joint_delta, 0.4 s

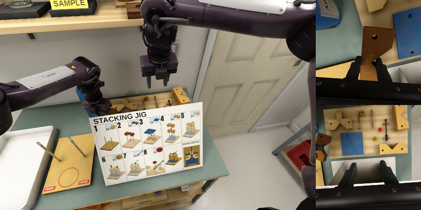R joints 120 25 -102 91 -84 13 155, 553 -98 1178, 26 0 -97, 0 -100 0, 50. L joints 94 14 -116 52 -72 17 108, 625 160 951, 1 0 -100, -37 -93 -1, 31. Torso joints 800. Base. Head -11 46. Camera 136 -16 1511, 67 -14 -73, -20 -98 0

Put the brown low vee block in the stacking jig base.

R499500500502501499502500 L577588395633573547066488 T501 B500500500
